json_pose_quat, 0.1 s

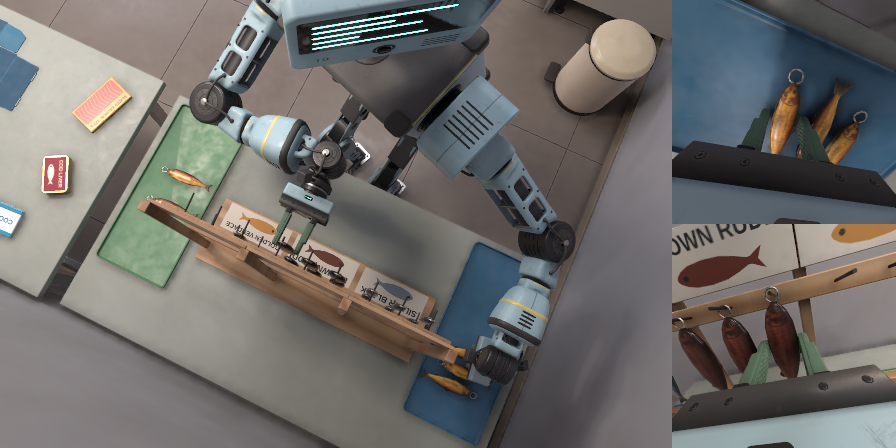R 475 142 341, 94 34 0, 34 -94 -1, 40. L 319 655 19, -2 0 -100, 89 45 -2, 40. Base. Camera 520 329 1447, -13 -13 -98, -71 70 0
{"right": {"position": [0.475, 0.142, 0.341], "rotation": [0.124, -0.696, -0.117, -0.697], "gripper": 0.040}, "left": {"position": [0.319, 0.655, 0.019], "rotation": [0.008, -0.526, -0.850, 0.006], "gripper": 0.040}, "base": [0.000, 0.000, 0.000]}

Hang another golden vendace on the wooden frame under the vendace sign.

{"right": {"position": [0.483, 0.145, 0.338], "rotation": [0.125, -0.696, -0.117, -0.698], "gripper": 0.038}, "left": {"gripper": 0.031}}
